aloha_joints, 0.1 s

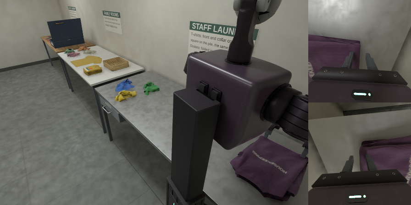R joints 69 -4 -113 14 -64 14 15, 612 -137 887, 0 0 -100, -98 -19 0, 37. L joints 73 -1 -115 38 -61 7 55, 572 59 890, 0 0 -100, 98 19 0, 38. Torso joints 902. Base. Camera -428 -378 1693, 36 76 -54, 89 -45 -4
[1.278, -0.016, -1.999, 0.667, -1.073, 0.129, 0.968, 0.34, 1.207, -0.069, -1.975, 0.245, -1.109, 0.253, 0.259, 0.34, 0.902, 0.000, 0.000, 0.000]

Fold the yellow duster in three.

[1.311, 0.027, -1.972, 0.764, -1.098, 0.097, 1.003, 0.34, 1.247, 0.068, -1.828, 0.488, -1.153, 0.077, 0.290, 0.34, 0.903, 0.000, 0.000, 0.000]
